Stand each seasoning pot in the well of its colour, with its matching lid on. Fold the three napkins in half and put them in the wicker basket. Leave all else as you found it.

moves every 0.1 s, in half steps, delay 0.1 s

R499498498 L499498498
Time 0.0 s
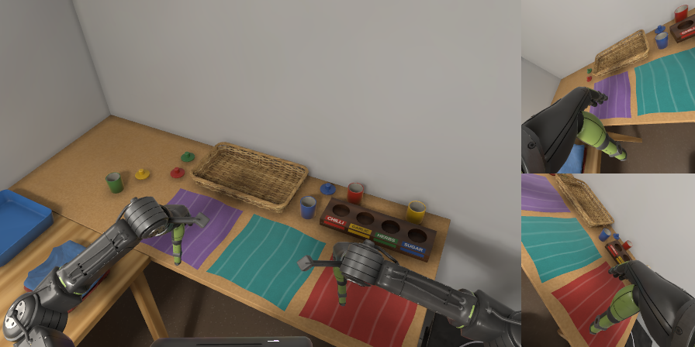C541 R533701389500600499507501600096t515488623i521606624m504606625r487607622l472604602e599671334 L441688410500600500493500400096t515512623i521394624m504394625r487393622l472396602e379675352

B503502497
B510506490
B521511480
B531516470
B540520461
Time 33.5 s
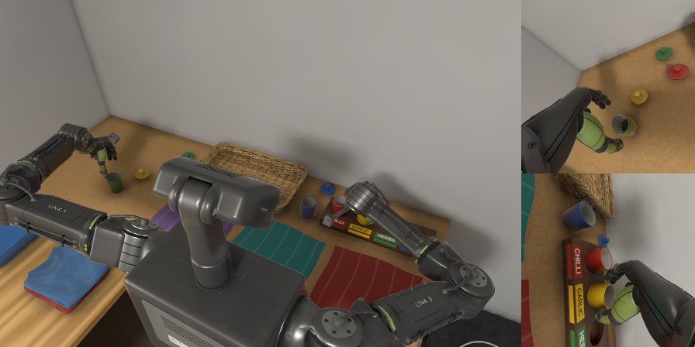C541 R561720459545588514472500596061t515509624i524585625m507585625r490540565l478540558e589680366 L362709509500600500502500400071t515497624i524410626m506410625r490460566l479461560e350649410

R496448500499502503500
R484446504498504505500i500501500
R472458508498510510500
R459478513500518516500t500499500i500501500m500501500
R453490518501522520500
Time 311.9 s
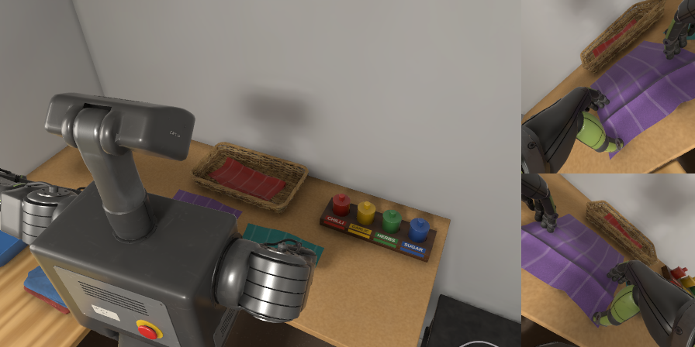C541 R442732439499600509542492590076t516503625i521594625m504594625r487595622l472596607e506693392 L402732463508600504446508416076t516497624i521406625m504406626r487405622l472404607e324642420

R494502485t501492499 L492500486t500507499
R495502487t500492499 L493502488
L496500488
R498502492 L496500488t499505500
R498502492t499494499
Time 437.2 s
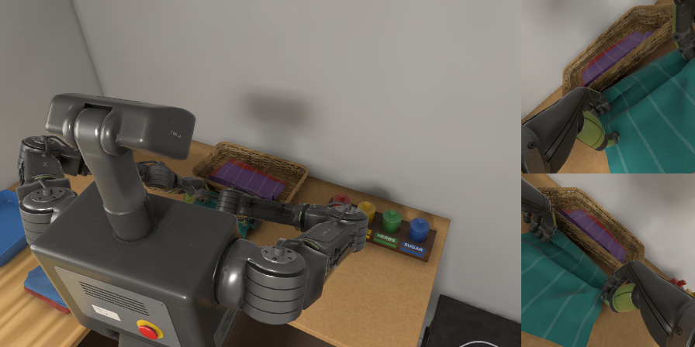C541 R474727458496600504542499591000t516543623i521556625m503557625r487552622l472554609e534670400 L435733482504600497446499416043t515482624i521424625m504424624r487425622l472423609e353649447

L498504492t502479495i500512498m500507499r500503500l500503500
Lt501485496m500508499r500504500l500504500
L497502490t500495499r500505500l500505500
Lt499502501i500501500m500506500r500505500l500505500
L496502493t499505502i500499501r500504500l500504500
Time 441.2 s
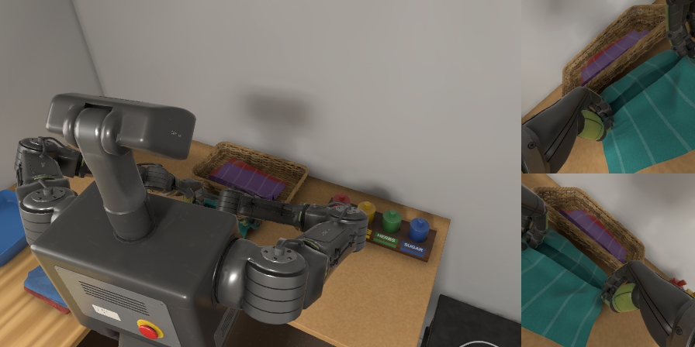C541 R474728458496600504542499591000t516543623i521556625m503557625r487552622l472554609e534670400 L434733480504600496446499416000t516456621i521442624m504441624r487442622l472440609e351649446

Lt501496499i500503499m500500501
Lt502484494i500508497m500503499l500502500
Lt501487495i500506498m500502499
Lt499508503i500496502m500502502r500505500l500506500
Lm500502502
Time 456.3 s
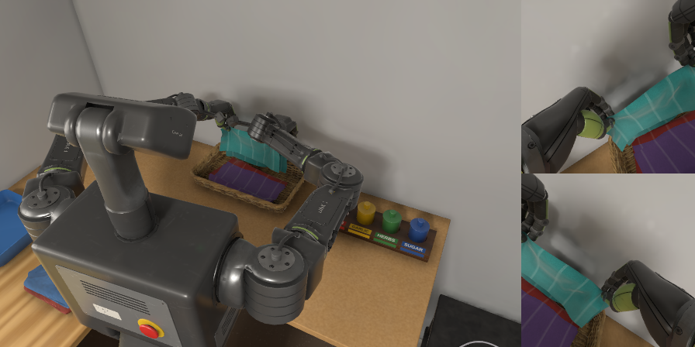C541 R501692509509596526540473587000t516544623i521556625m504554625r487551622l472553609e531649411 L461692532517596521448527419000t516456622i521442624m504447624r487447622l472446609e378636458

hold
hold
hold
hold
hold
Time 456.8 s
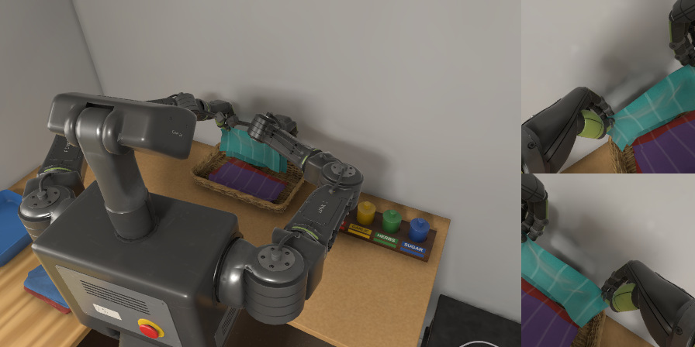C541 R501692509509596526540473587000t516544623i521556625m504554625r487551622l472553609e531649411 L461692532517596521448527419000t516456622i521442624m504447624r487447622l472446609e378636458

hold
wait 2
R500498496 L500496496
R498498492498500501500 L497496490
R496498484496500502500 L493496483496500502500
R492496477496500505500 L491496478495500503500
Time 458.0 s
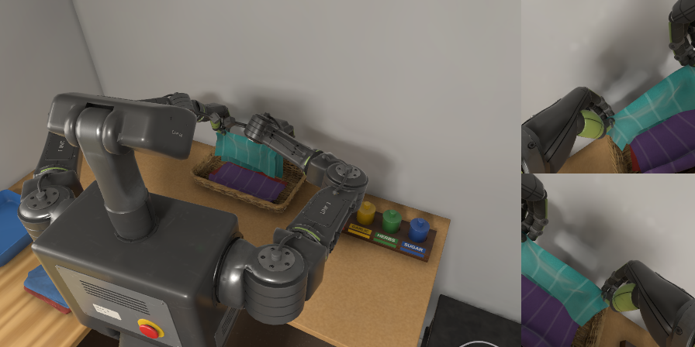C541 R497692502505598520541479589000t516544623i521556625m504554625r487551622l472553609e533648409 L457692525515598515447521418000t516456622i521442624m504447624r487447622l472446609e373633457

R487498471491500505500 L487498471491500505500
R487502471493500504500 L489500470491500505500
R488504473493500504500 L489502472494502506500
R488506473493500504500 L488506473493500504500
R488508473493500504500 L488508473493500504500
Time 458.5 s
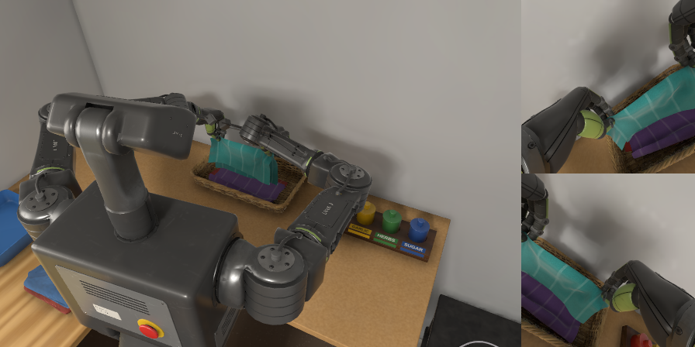C541 R494692496502599514541486590000t516544622i521556625m504554625r487551622l472553609e535648409 L453692518511599509446514417000t516456622i521442624m504447624r487447622l472446609e369631456

R489512474493500504500 L488510473493500504500
R490514476494500506500 L490512476493500504500
R495518482496500505500 L493518483495500503500
R500524491496500502500 L497524490
R503526501 L502526499
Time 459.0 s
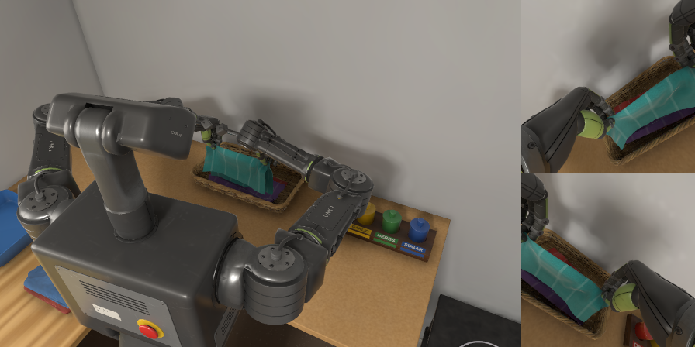C541 R490696489498600508542494591000t516545622i521556625m504554625r487551622l472553609e536651407 L450696511508600502446506416000t516456622i521442624m504447624r487447622l472446609e366632455

R504526507e494506501 L506526508
R508522511502500499500 L511522512
R513518516504500498500 L512520514503500501500
R513518516504500498500 L511516517504500500500
R511516517504500498500 L512516518505500497500
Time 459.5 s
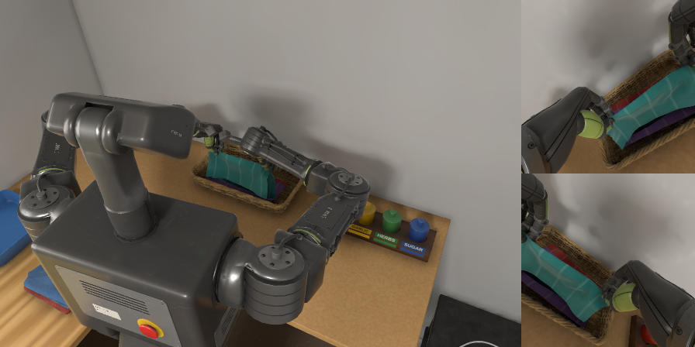C541 R492703492498600508542494591000t516545622i521556625m504554625r487551622l472553609e534653408 L451703514507600503446506416000t516456622i521442624m504447624r487447622l472446609e369636456

R512516518505500497500 L512516518505500497500
R511518517505500497500 L511516517505500497500e523510506
R511520517505500497500 L510518515505500497500
R511518517506500499500 L510518515505500497500
R510518515506500499500 L510520515505500497500
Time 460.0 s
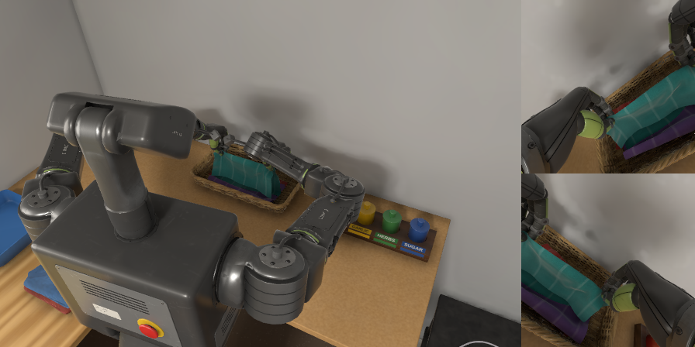C541 R495709498501599511542489590000t516545622i521556625m504554625r487551622l472553609e531656408 L454709520510599507446511417000t516456622i521442624m504447624r487447622l472446609e374639457

R510518515505500497500 L511520517
R510520515 L513520516504500498500
R513520516504500498500 L510518515505500497500
R513520516505500497500 L510520515505500497500
R510518515505500497500 L510518515505500497500
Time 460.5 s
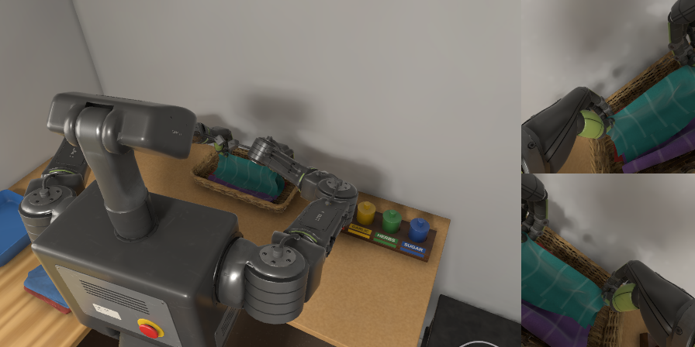C541 R498715503502599515541485590000t516545622i521556625m504554625r487551622l472553609e528659409 L457715525512599510446515417000t516456622i521442624m504447624r487447622l472446609e379644457

R510520515505500497500 L509520513506500499500
R512520514505500497500 L510520515506500499500
R510520515505500497500 L512520514504500498500
R510520515 L509520513504498498500
R509520513504500500500 L509520513505498497500
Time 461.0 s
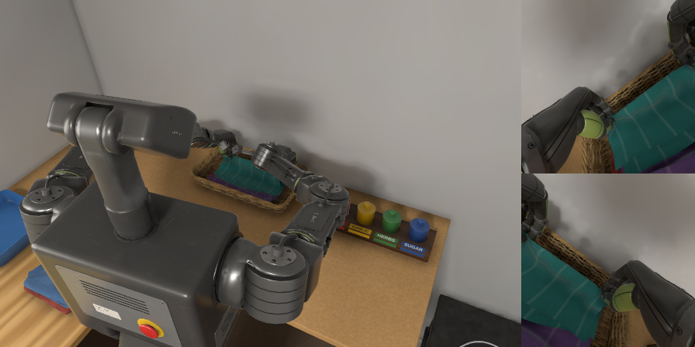C541 R501721508505598519541480589000t516545622i521556625m504554625r487551622l472553609e524662410 L460721530514598514446520418000t516456622i521442624m504447624r487447622l472446609e386649457

R509518513506500499500 L509520513505500497500
R511516512505500497500 L508518511
R507514510 L506516508504500498500
R506510506502500499500 L505508504
R504504503 L504504500
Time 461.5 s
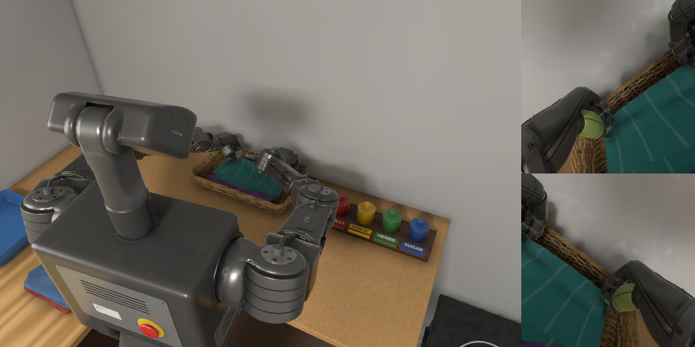C541 R503727512506597522541477588000t516545622i521556625m504554625r487551622l472553609e519664411 L462727535516597518447524419000t516456622i521442624m504447624r487447622l472446609e393654456

R502500499502500499500 L501500497503500501500
hold
hold
hold
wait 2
L501496493
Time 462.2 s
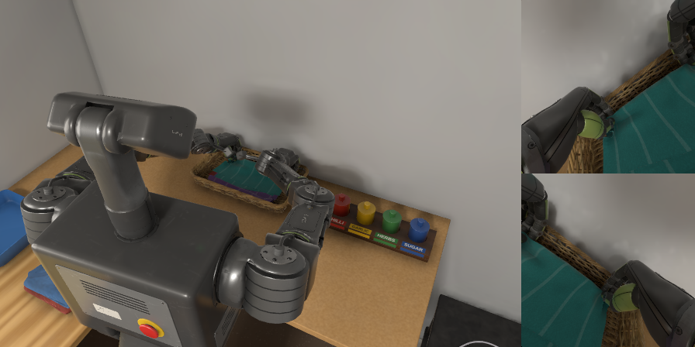C541 R503728513507597523540476588000t516545622i521556625m504554625r487551622l472553609e517664411 L463728536516597519447525419000t516456622i521442624m504447624r487447622l472446609e394655456

hold
hold
Rt501516493 L499496494
Rt500510496i500492497m500498499r500502500l500502500 L498496492t501490496i500507498m500501500r500499500l500498501
R502496495t499499500i500498499m500502500r500506500l500506500 Lt499501500i500503500m500497501r500496500l500495501
Rt499491502i500502500m500504501r500508500l500505500 Lt499509502i500500501m500494501r500494500l500494500
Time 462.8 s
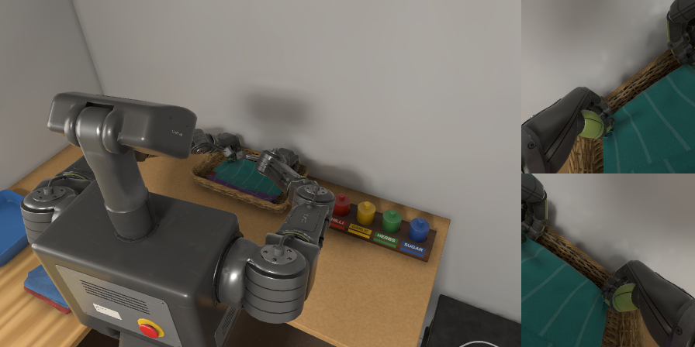C541 R503728513507597523540476588000t516544623i521556625m504554625r487551622l472553609e517664411 L463728535516597519447525419000t516456622i521442625m504447624r487447622l472446609e394655456

R500498496t499490502i500502500m500504501l500506500 Lt499510502i500499501m500494501r500494500l500495500
Rt499490501i500503500m500503500l500504500 Lt499509502
Ri500504500m500504500r500504500l500506500 Lt500506501i500496500m500496501r500496500l500496500
R500496496t500497500 L500496491t500503500m500498500
R499494494t500496500i500505500m500505500r500505500l500505500 L499494489t500504500i500495500m500496500r500495500l500495500
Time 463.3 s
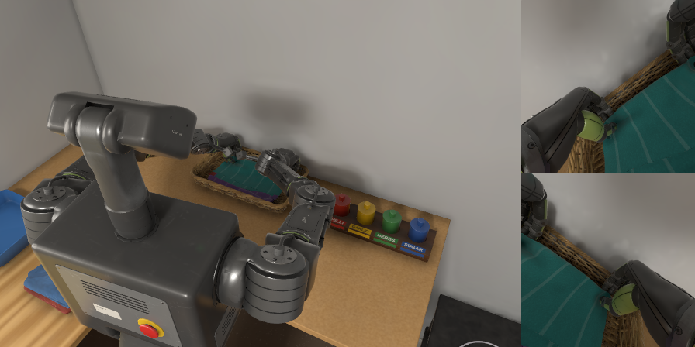C541 R503728513507597523540476588011t515533624i521559625m504559625r487559622l472561609e517664411 L463728535516597519447525419011t515466625i521441626m504440625r487440622l472439609e394655456

R500494491 L497494490
R500494491t500495500i500505500m500505500r500505500l500505500 L499494489t500505500i500495500m500495500r500495500l500495500
R497494490 L499492489i500497500
R497494490t500497500i500503500m500503500r500503500l500503500e504494503 L499492489t500504500i500497500m500496500r500497500l500496500
R498492492l500502500 L498490492t500502500m500498500
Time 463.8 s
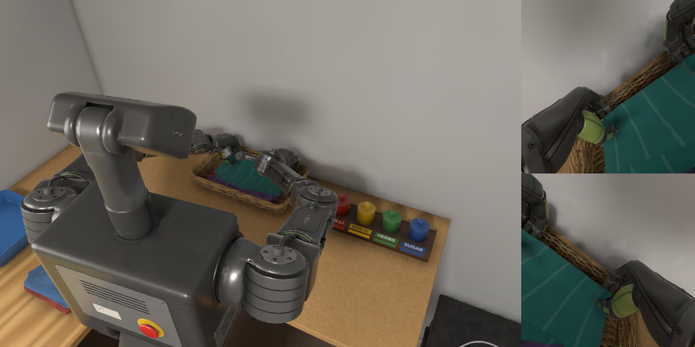C541 R503727512507597523541476588022t515528624i521566625m504566625r487566622l472568609e519665410 L462727534516597519447525419022t515472625i521434625m504435625r487434622l472432609e391655456

R500490496r500501500 L498490492
R500486496 L500486491e499488503
R499482494 L500482491
R502476495 L499476494
R499474494 L499474494
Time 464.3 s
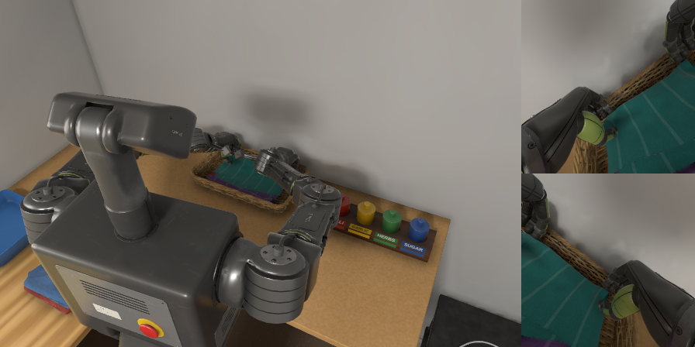C541 R502725511507597523541476588025t515527624i521567625m504567625r487568622l472570609e521663410 L462724533516597519447525419026t515473624i521433626m504433625r487432622l472430609e389653457

R500482496 L499480494
R500492496
hold
hold
hold
hold
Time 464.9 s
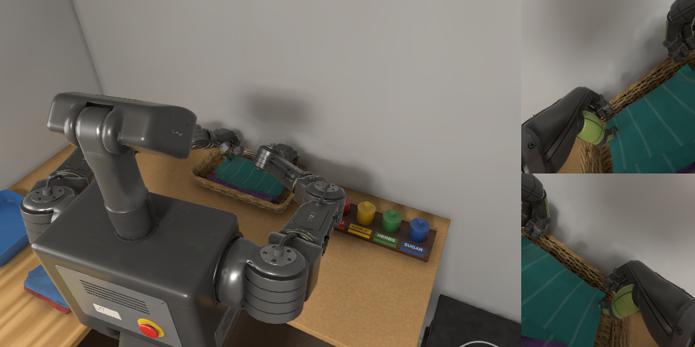C541 R502721511507597523540476588025t515527624i521567625m504567625r487568622l472570609e523661410 L461721533516597519447525419026t515473624i521433626m504433625r487432622l472430609e387651457

L503498496
hold
hold
hold
R501494497 L500492496498500501500
R501488497498500501500t500499500i500501500m500501500r500501500l500501500 L500488496t500501500i500499500m500499500r500499500
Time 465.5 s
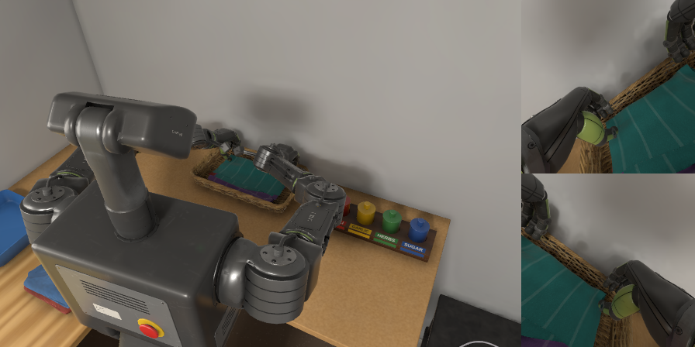C541 R502721511507597523540476588025t515527624i521567625m504567625r487568622l472570609e523661410 L462721533516597519447524419026t515473624i521433626m504433625r487432622l472430609e387651457

R500480496496500502500 L497478495496500502500
R501472493495500503500t500498500i500502500m500502500r500502500l500502500 L496472493493498504500t500502500i500498500m500498500r500498500l500498500
R499466489494500506500 L495466491493498504500
R498462488493500504500t500498500i500502500m500502500r500502500l500502500 L493462488493500504500t500502500i500498500m500498500
R496462484493500504500 L490462485491500505500m500499500
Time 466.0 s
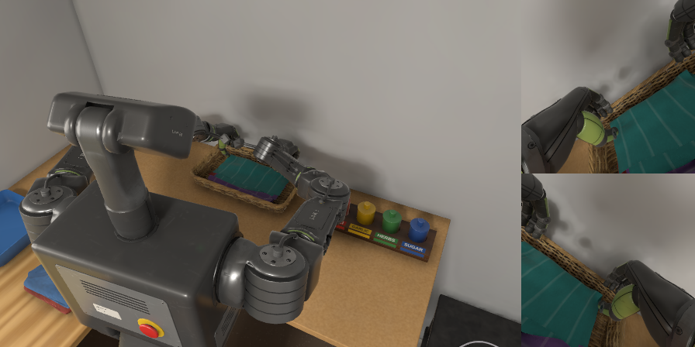C541 R502715509504598519541481589029t515525624i521569625m504569625r487570622l472572609e525659410 L460715532513598514447519417029t515475624i521431626m504431625r487430622l472428609e386646458

R494464480493500504500t500498500 L489464483493500504500t500502500m500499500r500499500l500499500
R493468479493500504500i500501500m500501500r500501500 L488466482493500504500e487470500
R493468479493500504500l500501500e510480502 L487466480493500504500i500499500m500499500r500498500l500498500
R494470480495500503500e510480502 L490468481495500503500
R495476482495500503500 L491474482495500503500
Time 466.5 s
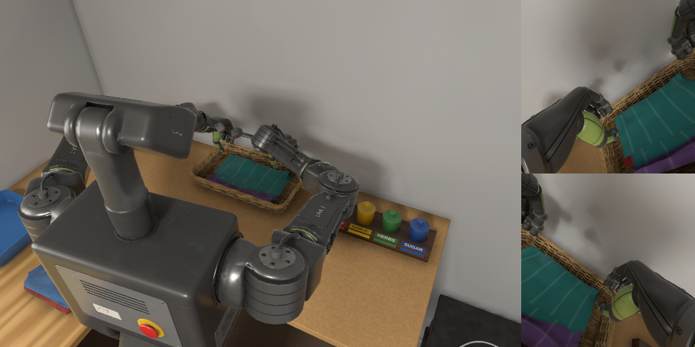C541 R500706505501599513541488590032t514523624i521571625m504571625r487571622l472573609e529654410 L457706528510599507447511416033t515477624i521429626m504429625r487429622l472427609e382638458

R497484486 L493482488
R498486492498500501500 L496486493498500501500
R499494494498500501500 L499494494498500501500
hold
L501498497
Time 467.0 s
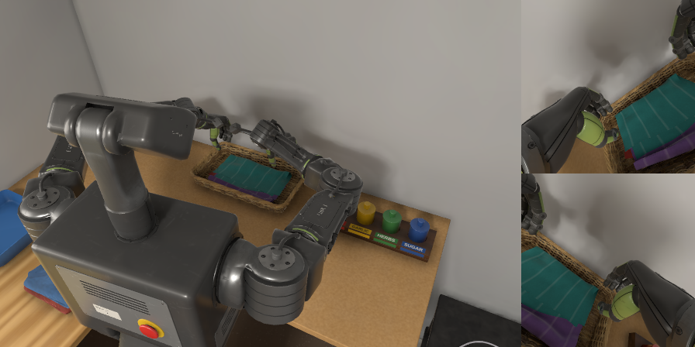C541 R499703503500599510542491591033t514523624i521571625m504571625r487571622l472573609e531652410 L455703526509600505446509416033t515477624i521429626m504429625r487428622l472426609e379636458

hold
Rt501498500i500501500m500501500r500501500l500501500 Lt500502500i500499500m500499500r500499499l501499500
R502496492 L498494492
R502492483t500496500i500504500m500504500r500504500l500504500 L495492487t500504500i500496500m500496500r500497500l500496500
R503488471 L489486479r500497500l500497500
R502484461t500494500i500506500m500506500r500506500l500506500 L484482470t501505500i500495500m500495500r500495500l500495500
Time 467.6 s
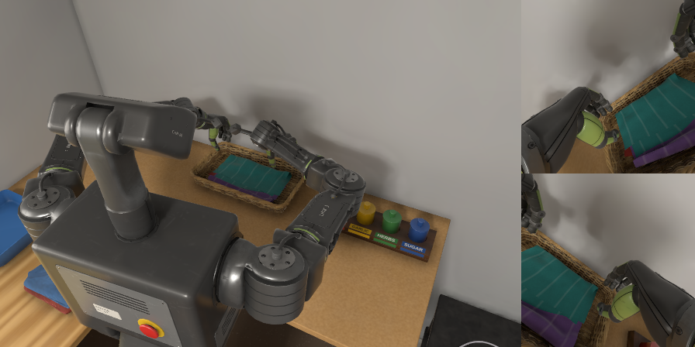C541 R499703500500599510541491591038t515520624i521573625m504573625r487574622l472576609e532652409 L454703525509600504446508416038t514480624i521427626m504427625r487426622l472424609e378635458

R501480452i500505500m500505500 L479478464t501505500i500496500m500495500r500495500l500496500
R500478445t500494500i500505500m500505500r500505500l500505500 L476478459t500505500i500496500r500495500l500496500
R501478443t500495500i500505500m500505500r500505500l500505500 L476478459t500506500i500494500m500495500r500495500l500495500
R503478442t500495500i500505500m500505500r500505500l501505500e533490478 L476476459m500496500r500496500
R504478444t500494500i500506500m500506500r500506500l501504500e532488479 L476478459t500507500i500493500m500493500r500494500l501496500
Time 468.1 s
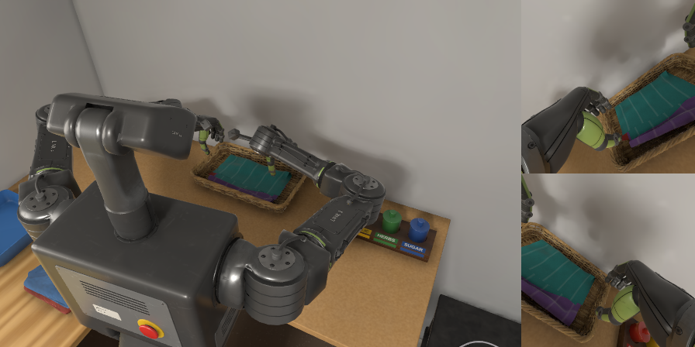C541 R499697487500599511541491591053t515513624i521581625m504581625r487581622l472584610e541651404 L448697515509600505446509416052t515487624i522419626m504420625r487419621l472417610e367632455

R504478444l500504500e531490477 L476478459500502500500t500504500m500495500l500496500
R506480443t500493500i500506500m500506500r500507500l500504499 L475480457t500507500i499493500m500493500r500493500l500495499
R508482443499500503500t500495500r500504500 L475482457l500497500
R510486442t500494500i500506500m500506500r500506500l500505498 L476486459t500507500i500494500m500494500r500493500l500495498
R512488442 L478486459t500506500i500495500m500495500r500494500l500495499
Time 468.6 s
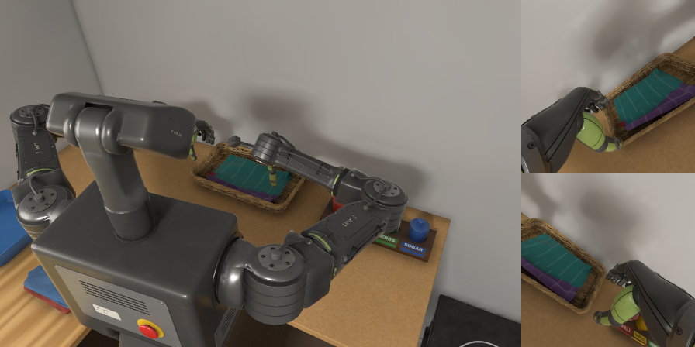C541 R501692472499599511542491590069t515505624i521589625m504589625r487589622l473587610e550649396 L441693504509599505446509416069t515495624i521411626m504411625r487411622l473410609e356630450

R515490442t500494500i500506500m500506500r500506500l500507498 L478488459t500506500i500495500m500494500r500494500l500494498e473490483
R516492444l499507497 L478492459t500506500i500494500m500494500r500495500l500494498
R517494443t500494500i500506500m500506500r500506500l499507497e526492468 L478492459m500495500r500496500l500495498
R516494441t500495500m500505500r500505500l499506498 L478492459t500505500i500495500m500494500r500495500l500495498
R516494441t500495500i500505500m500505500r500505500l500504498 L477492460t500504500
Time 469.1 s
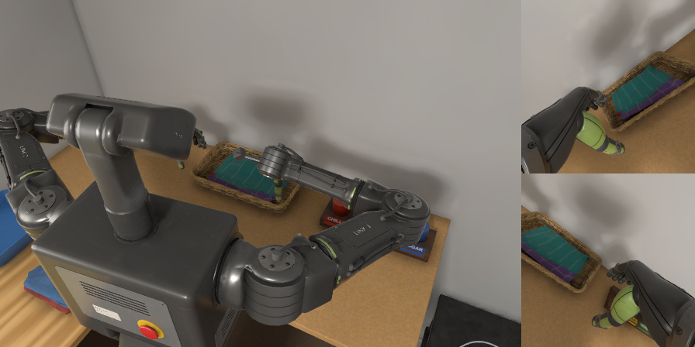C541 R504690457499599511542491590085t515497624i521597625m504597625r487597622l472597606e558649387 L434690494509599505446509416086t515504625i521402626m504403626r487402622l472402606e347629445

R517494443t501496500i500504500m500505500r500505500l500503498 L478494459t500505499i500495499m500495500r501494500l500496498
R517492443t501496500i500504500m500505500r500505500l500504498 L478494459
R516492444t500496499i500504499m500505500r500505500l500506497 L479492461t500504499i500496499m500495500r500495500l499496498
R514494450t500497499i500503499 L481492465
R513494457t500498499i500502499m500503500r501503499l500503498 L481494469t501503499i500498499r500498500l500498499
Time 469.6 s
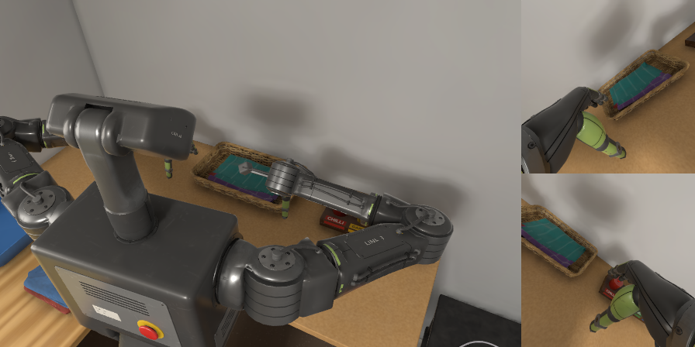C541 R509689442499599511541491591096t515490624i521603625m504604625r487605622l472602603e565648376 L428689484509599505446509416096t515510623i521396625m504396626r488395622l472397603e339629438

R510496468 L488496477r500499500
R506498481t500499500 L492496486
R502498492
hold
R501498497
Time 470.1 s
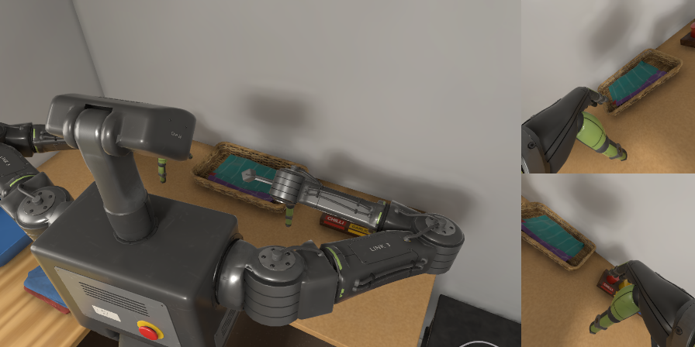C541 R510688436499599510542491591096t515488623i521602625m504606626r488607621l473601604e568647371 L426688480509599505446509416096t515512623i521398626m504394626r487393622l472396602e335630434

hold
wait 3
L500498500
hold
hold
hold
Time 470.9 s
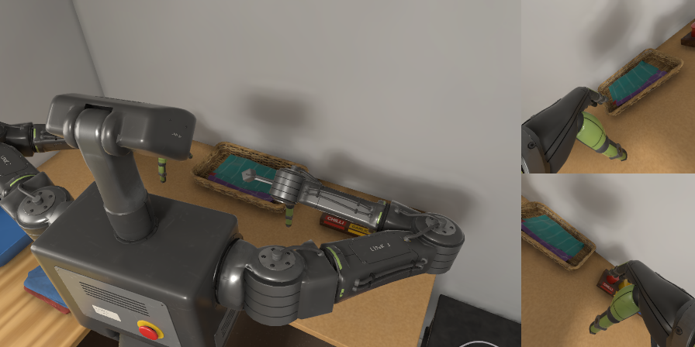C541 R511688436499599510541491591096t515488623i521602625m504606626r488607621l473601604e568647371 L426688480509600504446509416096t515512623i521398626m504394626r487393622l472396602e335630435

hold
hold
hold
hold
hold
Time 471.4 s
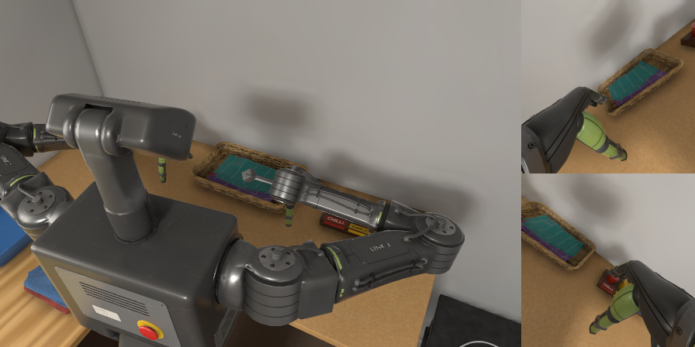C541 R511688436499599510541491591096t515488623i521602625m504606626r488607621l473601604e568647371 L426688480509600504446509416096t515512623i521398626m504394626r487393622l472396602e335630435

hold
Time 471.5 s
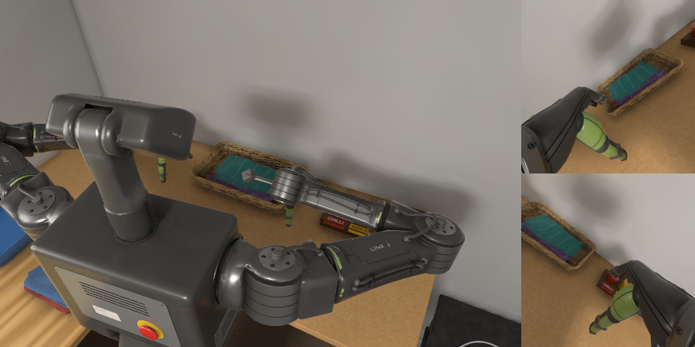C541 R511688436499599510541491591096t515488623i521602625m504606626r488607621l473601604e568647371 L426688480509600504446509416096t515512623i521398626m504394626r487393622l472396602e335630435

hold
hold
hold
hold
hold
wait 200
done
